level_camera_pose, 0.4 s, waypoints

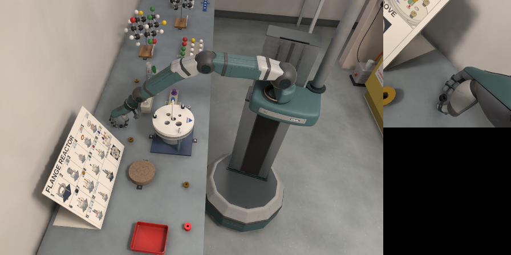R -304 1158 1034, 0 100 0, -100 0 3, 28, tips 15 25 124, 21 68 125, 4 68 125. Base. Camera 1173, 4 74 67, 100 -5 0
R424790509500600500400500503028t500500500i500500500m500500500 B500500500

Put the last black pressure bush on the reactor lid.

R424790509500600500400500503013t500507500i500492500m500492500
